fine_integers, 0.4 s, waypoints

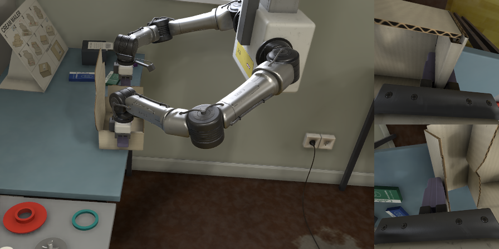R 530 -94 87, 0 -1 -100, 11 99 -1, 0. L 558 210 32, 0 0 -100, 11 99 0, 9. Base. Camera 642 1431 965, -20 -80 -57, -98 18 10
52978,-9449,8749,-1712,-31348,121,0,55791,20998,3243,1757,31329,17,913,0,0,0

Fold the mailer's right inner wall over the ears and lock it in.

53376,-5911,10597,-1734,-31301,29,4000,55818,20955,3225,1750,31339,13,798,8,0,-2
